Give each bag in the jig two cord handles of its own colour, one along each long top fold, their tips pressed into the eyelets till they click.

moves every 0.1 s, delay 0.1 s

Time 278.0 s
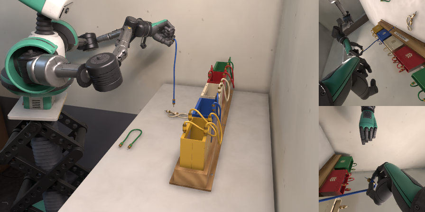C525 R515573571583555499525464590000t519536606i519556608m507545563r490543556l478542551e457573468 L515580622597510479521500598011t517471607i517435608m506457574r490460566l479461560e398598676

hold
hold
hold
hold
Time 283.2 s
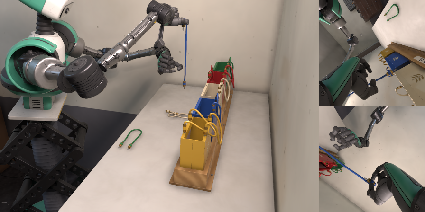C525 R524549550583518553444513582000t518535606i519556607m507545563r490543556l478542551e447571452 L518600557574511434566500575011t517471607i517435608m506457574r490460566l479461560e430613647

hold
hold
hold
hold
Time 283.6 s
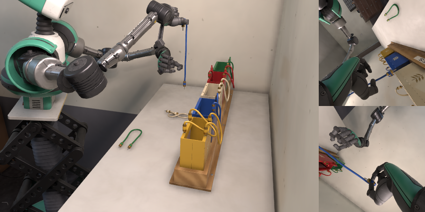C525 R524549550583518553444513582000t518535606i519556607m507545563r490543556l478542551e447571452 L518600557574511434566500575011t517471607i517435608m506457574r490460566l479461560e430613647

hold
hold
hold
L504508497499500499500
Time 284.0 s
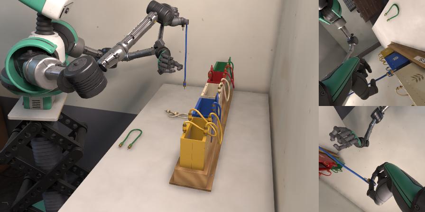C525 R524549550583518553444513582000t518535606i519556607m507545563r490543556l478542551e447571452 L518600557574511434566500575011t517471607i517435608m506457574r490460566l479461560e430613647

L508516492499500497500
L512523488499501496500
L514523487499500496500e506508482
L513519488499500498500
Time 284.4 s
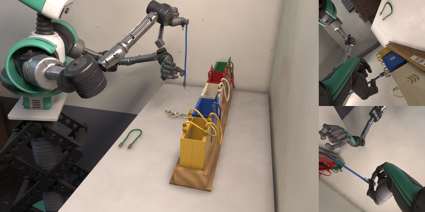C525 R524549550583518553444513582000t518535606i519556607m507545563r490543556l478542551e447571452 L523608553574506433567498574011t517471607i517435608m506457574r490460566l479461560e431616640

L511513491
R499499500 L508508493
L505504495
hold
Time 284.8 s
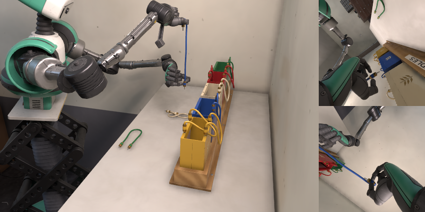C525 R524549550583518553444513582000t518535606i519556607m507545563r490543556l478542551e447571452 L527612550574505433567498574011t517471607i517435608m506457574r490460566l479461560e434617635

hold
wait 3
Lt500495500i500505500
hold
L500500500i500505500
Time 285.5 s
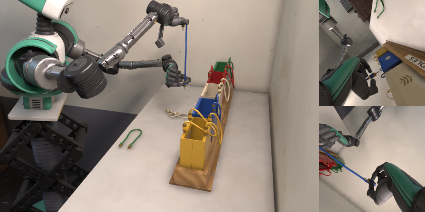C525 R524549550583518553444513582000t518535606i519556607m507545563r490543556l478542551e447571452 L527612550574506433567498574007t517469607i518437608m506457574r490460566l479461560e434617635

Lt500498500i501505500
Li501505500
Rt503513494 Lt500498500i501506500
Lt501498497i501504497m500500499r500500499l500500499
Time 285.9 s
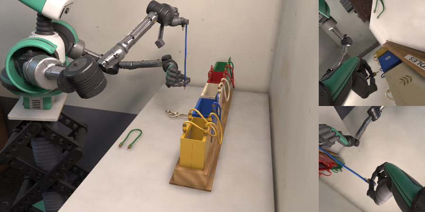C525 R524549550583518553444513582000t518535606i519556607m507545563r490543556l478542551e447571452 L527612550574506433567498574002t517467607i519442609m506457574r490460566l479461560e434617635

Lt501492494i501508494m500500497r500500497l500500497
Lt502487492i502511492l501500497
Lm500500497r500500497
Lt502487494i503512493m500500497r500500497l501499497
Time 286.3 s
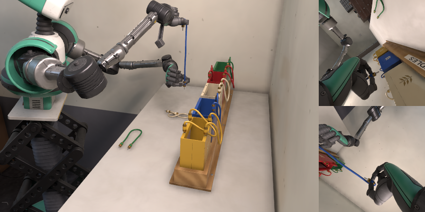C525 R524549550583518553444513582000t519535606i519556607m507545563r490543556l478542551e447571452 L527612550574506433567498574000t518465605i519444607m506456572r490460563l479461557e434617635

Lm500500497
Lm500500497r500500497l500500498
Lm500500497r499500497l500500498
hold
